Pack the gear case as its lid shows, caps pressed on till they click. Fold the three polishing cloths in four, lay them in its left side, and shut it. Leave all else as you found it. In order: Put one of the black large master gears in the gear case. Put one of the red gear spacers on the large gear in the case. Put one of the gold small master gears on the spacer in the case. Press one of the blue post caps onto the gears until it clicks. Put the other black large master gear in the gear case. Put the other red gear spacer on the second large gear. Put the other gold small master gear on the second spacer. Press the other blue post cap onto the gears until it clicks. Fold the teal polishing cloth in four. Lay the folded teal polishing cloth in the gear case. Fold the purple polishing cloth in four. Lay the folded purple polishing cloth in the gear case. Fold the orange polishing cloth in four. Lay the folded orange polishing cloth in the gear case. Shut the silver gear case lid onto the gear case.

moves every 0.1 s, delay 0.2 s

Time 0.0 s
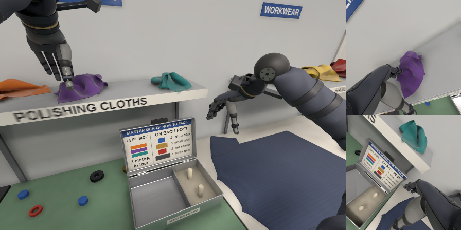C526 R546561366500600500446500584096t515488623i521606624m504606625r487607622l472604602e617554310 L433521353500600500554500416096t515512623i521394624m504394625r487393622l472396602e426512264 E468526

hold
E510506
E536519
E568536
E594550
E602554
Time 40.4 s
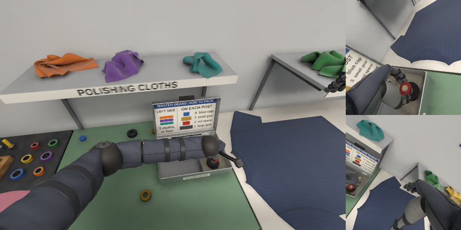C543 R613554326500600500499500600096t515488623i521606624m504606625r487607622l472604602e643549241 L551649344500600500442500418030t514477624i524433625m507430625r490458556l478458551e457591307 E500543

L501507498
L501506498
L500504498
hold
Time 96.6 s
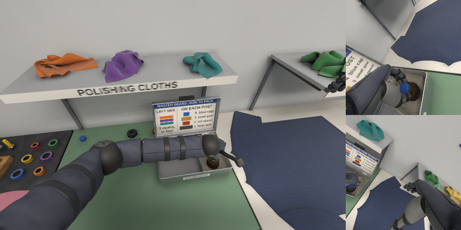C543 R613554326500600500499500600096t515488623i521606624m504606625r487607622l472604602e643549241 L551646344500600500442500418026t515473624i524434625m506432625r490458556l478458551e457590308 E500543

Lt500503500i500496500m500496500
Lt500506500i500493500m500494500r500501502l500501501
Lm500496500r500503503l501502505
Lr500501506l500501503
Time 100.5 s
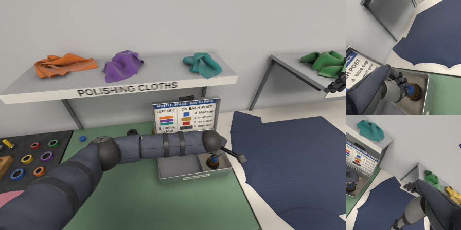C543 R613555326500600500499500600096t515488623i521606624m504606625r487607622l472604602e643550242 L551641344500600500442500418000t515462625i524446626m506448626r490460566l479461559e456587309 E500543

Lt503477490i497511495m499511494r500500497
Lt501486495i498507498m499506497r500500497l501500497
L500501500t500496498i499503499m500502499r500500497
L500503500t500499499i500502499m500501499r500500497l501500498
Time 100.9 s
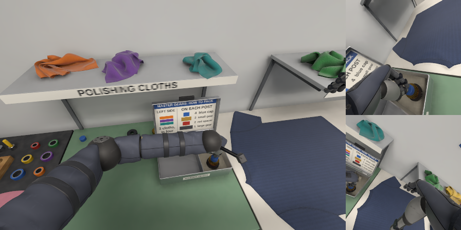C543 R613555326500600500499500600096t515488623i521606624m504606625r487607622l472604602e643550242 L551641344500600500442500418000t515457624i524450625m506451625r490460565l479460558e456587309 E500543

L500504500i500501499m500501500r500500497l500500498
L500505500m500501500r500499498
L500505500l499499499
L499505500r499499500l500499500
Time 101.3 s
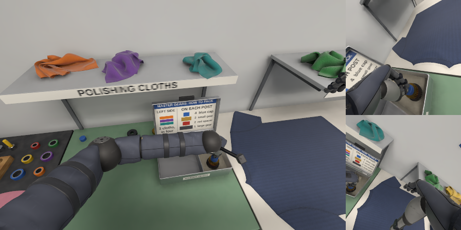C543 R613555326500600500499500600096t515488623i521606624m504606625r487607622l472604602e643550242 L551642344500600500442500418000t515458624i524450625m506450625r491460561l479460555e457588309 E500543

L499505500t501490497i498505499m500504498r499499501
L499507500t503474488i496513495m499512493
L499509500499499500500t506461477i494520490m498518488r500499499l500500499
L499511500t506461476i494520489m498518488r500499497l500500498
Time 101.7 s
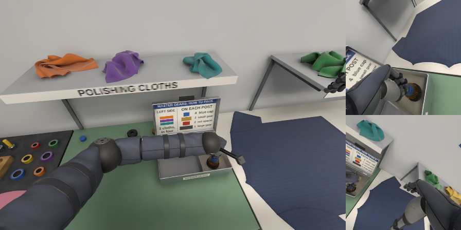C543 R613555326500600500499500600096t515488623i521606624m504606625r487607622l472604602e643550242 L551643344500600500442500418000t515458624i524450625m506451625r490459560l479460554e457589309 E500543

L498512499t505465478i494518490m498516489
L498514499t504472485i496514493m499512492r500499498l500499498
L498516498t504474485
L497518498t505473485i496514493
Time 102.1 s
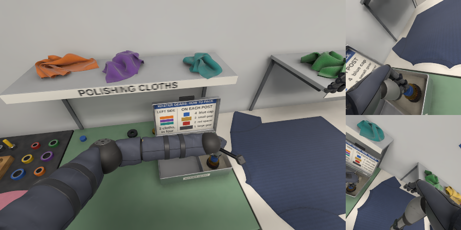C543 R613555327500600500499500600096t515488623i521606624m504606625r487607622l472604602e644550243 L551644344501600501443501418000t515453623i523452625m506453624r490458558l478459553e457589309 E500543

L496520500t506470482i497517491m499514491
L495522500t506468481
L496524499t506469482i496516492
L496526499t505471484i496515493m499513492
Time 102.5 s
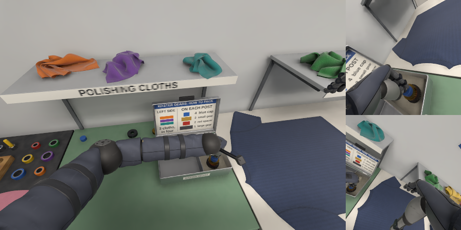C543 R613555327500600500499500600096t515488623i521606624m504606625r487607622l472604602e644550243 L552644345502600501443502418000t514453623i522452625m505453624r490457557l478458552e457590309 E500543

L496528498t505473485i496514493m499512492
L496530498t504475487i496512494m499511493
L496531498t504474486
L496531498t505471484i495512494m499513492
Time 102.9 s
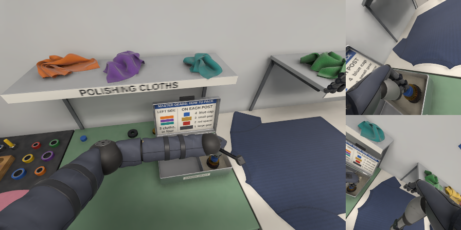C543 R613554327500600500499500600096t515488623i521606624m504606625r487607622l472604602e644550244 L552644345503600502443503418000t515453623i523453624m505453624r490457557l478458552e458590309 E500543

Lt506467479i493513493m499517490
Lt506467478i494514492
Lr500500499
L494528500
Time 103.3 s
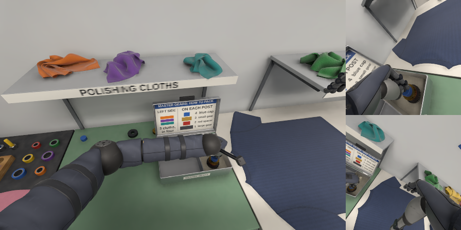C543 R613554327500600501499500600096t515488623i521606624m504606625r487607622l472604602e644550244 L553644345503600502442503419000t515451622i523455624m505452623r490457557l478458552e458590309 E500543

L494523501i495515491m499517489l500500499
L494517501e498502500
L494512501
L495506501
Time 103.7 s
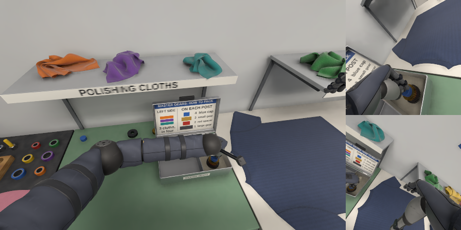C543 R613554327500600500499500600096t515488623i521606624m504606625r487607622l472604602e644550244 L553644345502600502442503418000t514450621i522455623m505452623r490457556l478458552e458590309 E500543

L495500501
L495496500i495515492
L498492500
L500492500t506469479m499517489
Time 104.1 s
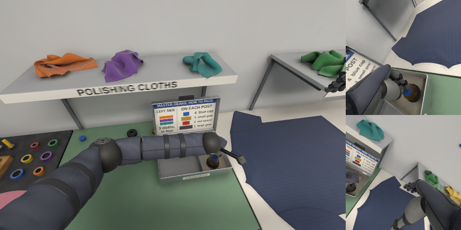C543 R613554326500600500499500600096t515488623i521606624m504606625r487607622l472604602e643548241 L551643344500600500443500418000t515450621i523455623m505452623r490457556l478458551e457588309 E500543

Lt506470481i495515492m499516490
L500499500t505473483i496513493m499515492r500499499l500499499
Lt503480488i498509496m499511494r500499498l500499498
Lt501488493i499505498m499507497
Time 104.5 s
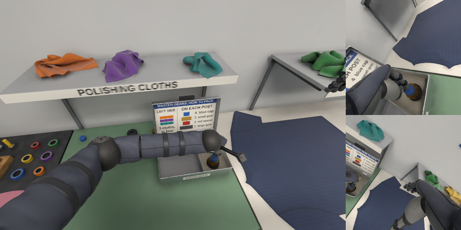C543 R613554326500600500499500600096t515488623i521606624m504606625r487607622l472604602e643548241 L551641344500600500443500418000t515450621i523454624m505452623r490457556l478458551e456587309 E500543

Lt499496497i500500501m498503499r499499498l500499498
Lt497502499i500497501m498499501l500499500
Lt498504501i501496502m500498502r500500501l500501501
Lt498508501i503493502m500494502r500500502l501502503
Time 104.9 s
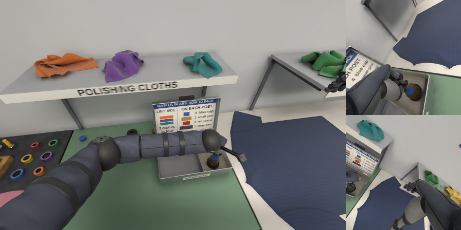C543 R613554326500600500499500600096t515488623i521606624m504606625r487607622l472604602e643548241 L551641344500600500443500418000t515451621i525454624m504452624r490456554l477457549e456587309 E500543

Lt497519502i503483504m499485503r501503504l502503505
Lt497528502i501476503m500475503r500503510l502503508
Lt499523501i500480500m501479500r500502506l501501505
Lt501513500i500485499r500501504l500501502
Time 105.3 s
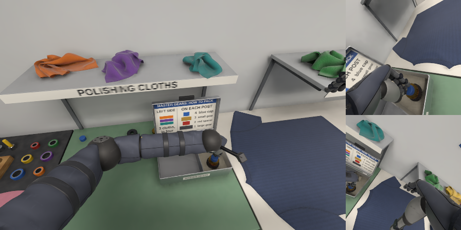C543 R613554326500600500499500600096t515488623i521606624m504606625r487607622l472604602e643549241 L551641344500600500443500418000t513459622i528445627m504445626r490457556l478459551e456587309 E500543

Lt502505500i498495498m501496499r500500502l500500502
Lm501499500
Lt501500501m501500500r500500502
Li499500500r500500502l500500502
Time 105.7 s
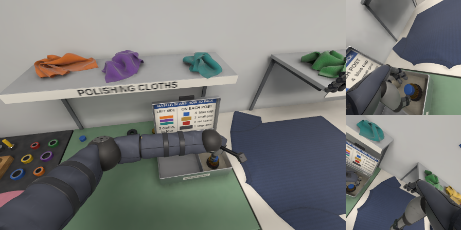C543 R613554326500600500499500600096t515488623i521606624m504606625r487607622l472604602e643549241 L551641344500600500443500418041t513481623i528424627m505425626r490460563l478461557e456587309 E500543

Li499500500
hold
Lt501499500i499501499m501501499
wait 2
L500505500
L500509500
L500510499
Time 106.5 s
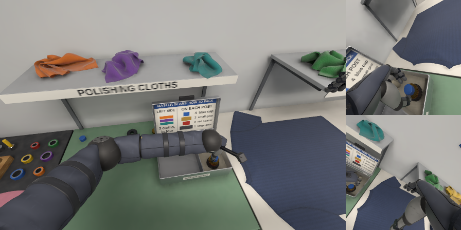C543 R613554326500600500499500600096t515488623i521606624m504606625r487607622l472604602e643549241 L551641344500600500443500418040t514481624i524426625m506426625r490460566l478461560e456587309 E500543

L500509499
L500508500
L500506501
L500503500
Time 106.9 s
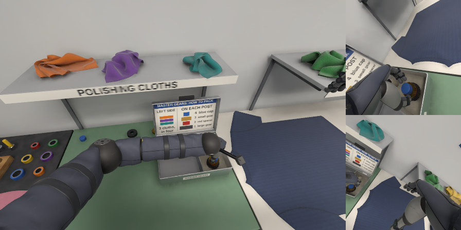C543 R613554326500600500499500600096t515488623i521606624m504606625r487607622l472604602e643549241 L551645343500600499443500418040t515481624i524426625m507426625r490460566l478461560e457589308 E500543

hold
hold
hold
Lt500496500i500505500m500505500
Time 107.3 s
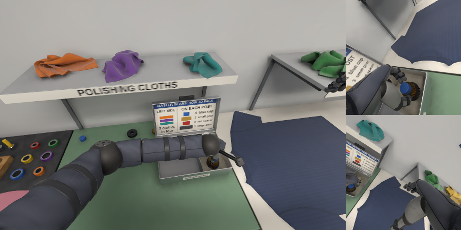C543 R613554326500600500499500600096t515488623i521606624m504606625r487607622l472604602e643549241 L551646344500600500443500418040t515481624i524426625m507426625r490460566l478461560e457590308 E500543

hold
Lm500505500
Lt500497500i500505500m500505500
Lt500497500m500501500
Li500505500
Lt500497501i499500500m500499500
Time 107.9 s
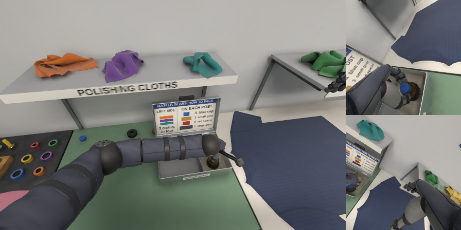C543 R613554326500600500499500600096t515488623i521606624m504606625r487607622l472604602e643549241 L551646344500600500443500418030t515476624i524432625m507431626r490460566l478461560e457590308 E500543

Lt500496501i500499500
Lt500498499i500503499m500503499
Lt501494498i499507499m500506498r500500498l501500498
Lt501492498i499508499m499507498r500500497
Lt501492498l501500497
Lr500500497l501500497
Li499505498m500504499r500500497
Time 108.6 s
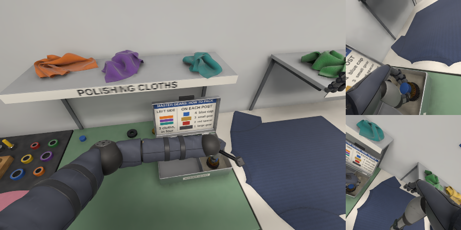C543 R613555326500600500499500600096t515488623i521606624m504606625r487607622l472604602e643549241 L551646343500600500443500418026t515474624i524435626m506432625r490460564l479461558e457590307 E500543

Lt501491498i499506498m500505498r500500497l500500498
Lt501489497i499507498m500506498r500500497l500500498
Lt501491498i499506498m500505498l500500498
Lr500499497l500499498
Lt500493499i499505499m500504499l500499498
L499499500t501491498i499506499m500505499
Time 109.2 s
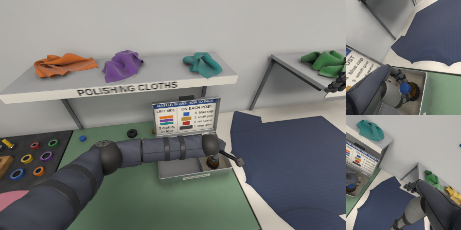C543 R613554326500600500499500600096t515488623i521606624m504606625r487607622l472604602e643549241 L551647344500600500443500418025t515473624i524435625m506432625r490460559l479461554e457590308 E500543

Lt501489497i499507498m500506498r499499499l500499499
L499499500t501491498i499506498m500505498r499499499l500499499
Lt501490497i499507498m500506498
Lt501488497i499508498r500499499l500499499
hold
Lr500499499
Lt500494499i499504499m500503499
Lt500501500i499500500m500501500r500501500
Lt500501500i500498500m500498500
Lt500503500i500497500m500497500
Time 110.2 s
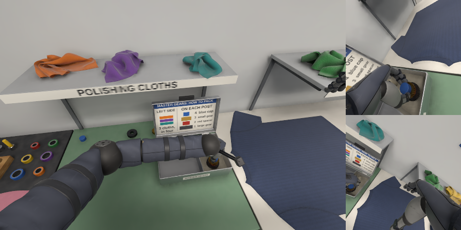C543 R613554326500600500499500600096t515488623i521606624m504606625r487607622l472604602e643549241 L551646344500600500443500418025t515473624i524435625m506432625r490457556l478458551e457590308 E500543

Lt500503500i500496500m500496500
Lt500506500i500492500m500494500r500501502l500501501
Lm500496500r500501506l501503503
Li500496500r500501505l500501504
Ll501502504
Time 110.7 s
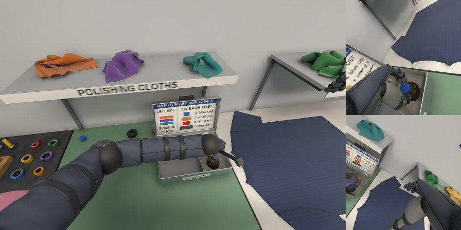C543 R613554326500600500499500600096t515488623i521606624m504606625r487607622l472604602e643549241 L551646344500600500443500418038t515479624i524427626m506426626r490459557l478459551e457590308 E500543

Lr500500502l501501505
Lt500501500r500500502
Lr500500502l500499503
Lr500500502l500500501
